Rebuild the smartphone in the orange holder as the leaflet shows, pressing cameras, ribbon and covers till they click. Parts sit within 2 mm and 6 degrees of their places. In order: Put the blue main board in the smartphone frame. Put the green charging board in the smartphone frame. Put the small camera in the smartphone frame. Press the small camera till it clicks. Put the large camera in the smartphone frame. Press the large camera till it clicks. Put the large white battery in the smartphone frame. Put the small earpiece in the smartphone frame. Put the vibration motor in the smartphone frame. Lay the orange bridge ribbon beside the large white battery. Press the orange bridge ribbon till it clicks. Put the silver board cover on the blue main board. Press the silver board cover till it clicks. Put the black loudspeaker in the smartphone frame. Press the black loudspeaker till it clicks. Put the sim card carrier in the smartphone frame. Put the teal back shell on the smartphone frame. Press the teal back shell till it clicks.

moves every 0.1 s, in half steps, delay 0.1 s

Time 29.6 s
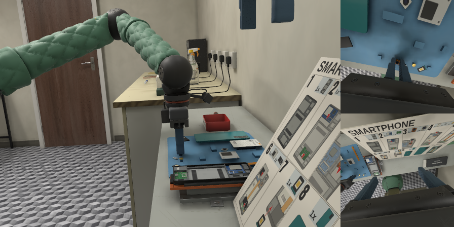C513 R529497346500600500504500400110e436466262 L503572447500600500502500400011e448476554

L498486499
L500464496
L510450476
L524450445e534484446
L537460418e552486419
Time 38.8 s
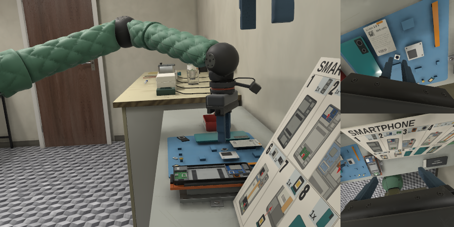C513 R529497346500600500504500400110e436466262 L534567451500600499448500415024e455484548

L497532501502502501500
L497536501
L500526500
L499512502
hold
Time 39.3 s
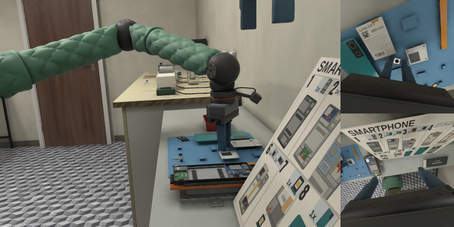C513 R529497346500600500504500400110e436466262 L534574451500600500447500415024e457487547

hold
hold
L497498501500500500497
hold
hold
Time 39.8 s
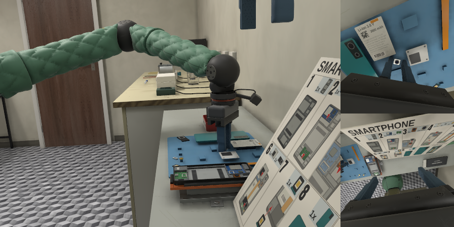C513 R529497346500600500504500400110e436466262 L534574451500600500447500415022e457487547

L499496502500500500497
L499496502500500500497
L497498501500500500497
L497498501500500500497e507502490
L497498501498500499497
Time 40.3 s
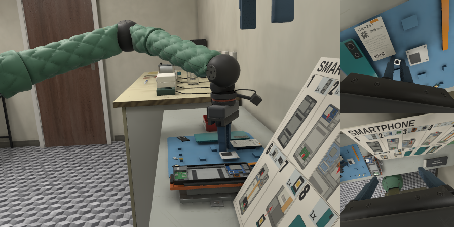C513 R529497346500600500504500400110e436466262 L534574451500600500447500415016e457487547

hold
L498496504500500500497
L499492502
L499472497500500500497
L497452487
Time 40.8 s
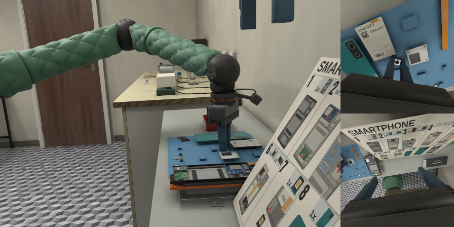C513 R529497346500600500504500400110e436466262 L534572450500600500447500415015e457486547

L497442458500498500500e520482461
L498446425500492500500e533478436
L501462402500482500500e542482418
L501478393500472500500e546490409
L500488399500466500500e542496412
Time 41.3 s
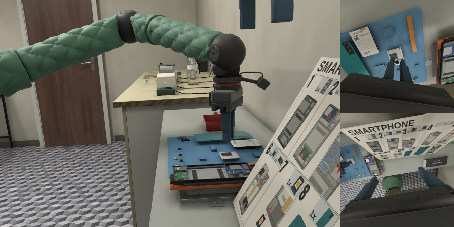C513 R529497346500600500504500400110e436466262 L534561430500600500458500409015e463479532

L499492405500462500500e538496412
L499496410498462499500e534500414
L500498408498464499500e534504412
L499500405498468499500e534508407
L500500411500474500500e529512412
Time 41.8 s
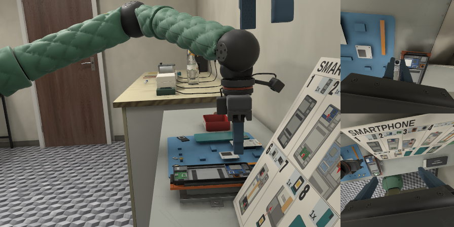C513 R529497346500600500504500400110e436466262 L535561404500600500491500400015e471476510

L500502424500484500500e525516423
L499504441498492499500e520518438
L498506463e515518456
L497508479e514522467
L497504492e512522481
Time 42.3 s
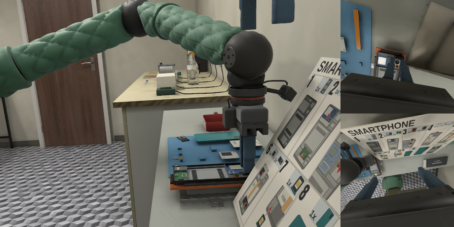C513 R529497346500600500504500400110e437465262 L535563389499600500499500400015e474476497

hold
hold
hold
L499502502501500498500
L499506502
L499504502
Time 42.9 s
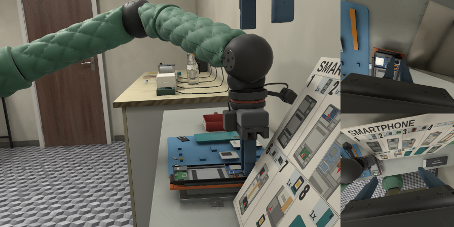C513 R529497346500600500504500400110e436466262 L535564389500600500499500400015e474477497

hold
hold
hold
L497496501500498500507
hold
L497498501500500500500
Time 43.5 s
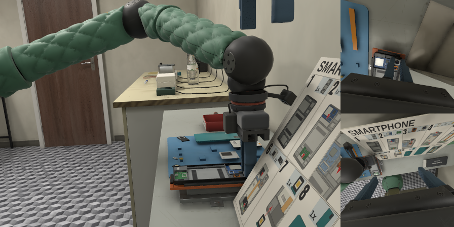C513 R529497346500600500504500400110e437466262 L535565389500600500500500400022e474477496

hold
L499494502
L498490504
L496490503
hold
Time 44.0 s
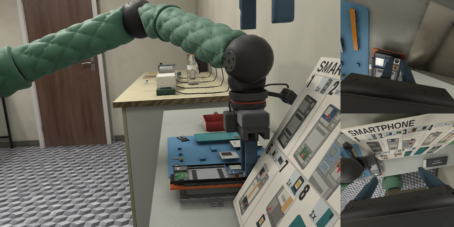C513 R529497346500600500504500400110e437466262 L535564389500600500500500400022e474477497

hold
L499496502
hold
hold
L497496501500500500478
hold
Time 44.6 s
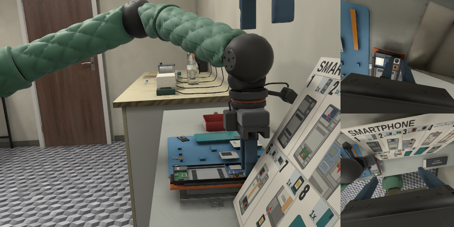C513 R529497346500600500504500400110e437466262 L535564389500600500500500400022e474477496

hold
hold
L498498504
L496500504
L493500505
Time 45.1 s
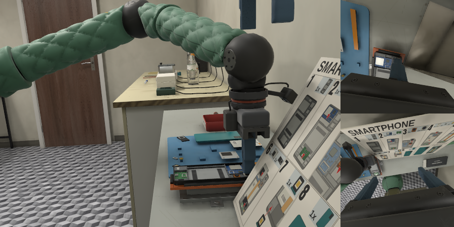C513 R529497346500600500504500400110e437466262 L535564389500600500500500400000e474477497

L496504504
L496510503
L497512501
L497514501
hold
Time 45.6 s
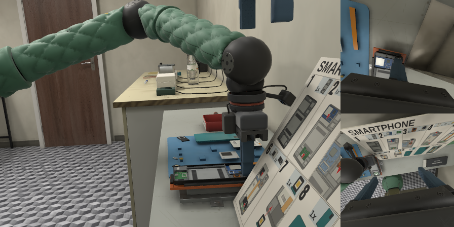C513 R528497346500600500504500400110e437466262 L534565389500600500500500400000e474478497

L497512501
L498496504
L497478505e502500492
L500468518e497494501
L503468530e496496512
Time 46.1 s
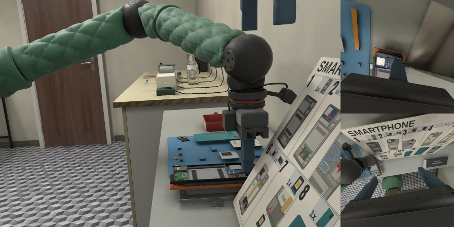C513 R529497346500600500504500400110e437466262 L535562390500600500500500400000e473476498

L503482538
L503492533
L502500519
hold
hold
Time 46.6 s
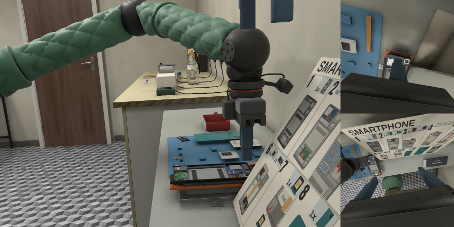C513 R529497346500600500504500400110e436466262 L536560396500600500500500400000e472475503

hold
hold
L498496504
L498496504
L498496504
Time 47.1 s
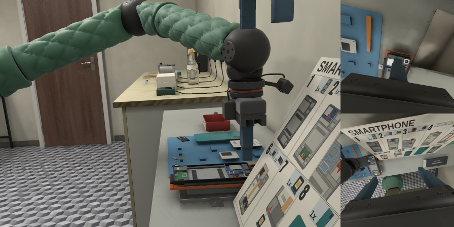C513 R529497346500600500504500400110e437466262 L536560397500600500500500400000e472475503

L498496504
hold
hold
L502498523500504500540
L507498544500510500540
L511498557500520500540
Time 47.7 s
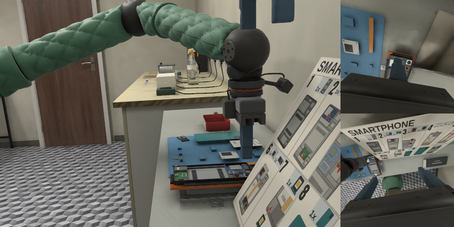C513 R529497346500600500504500400110e437466262 L537560401500600500496500400019e472476507

L511496562500532500540e498522535
L513496567500544500540e496524538
L511496566500554500528e496528538
L513498567500562500500e497536541
L513498567500568500500e496532538
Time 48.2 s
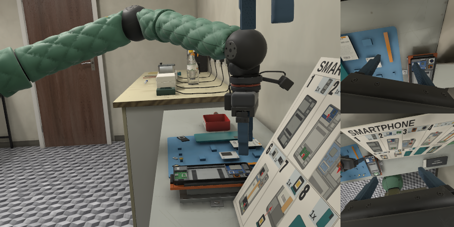C513 R529497346500600500504500400110e436466262 L541560418500600500454500411087e469480520

L512500564500568500500e495532536
L511498562500568500500e497534532
L512498564500568500500e494532533
L512498564500568500500e495532531
L512500564500564500500e494530530
